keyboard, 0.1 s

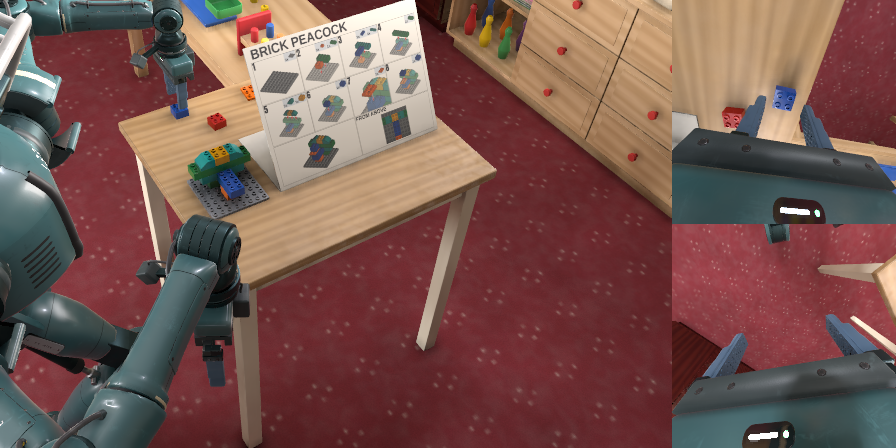R -114 864 563, 0 100 0, -6 0 100, 110. L -302 1024 1317, -1 100 0, -55 -1 84, 50. Base. Camera 1077, 4 74 68, 100 -6 0

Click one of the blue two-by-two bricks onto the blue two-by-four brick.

L> f8
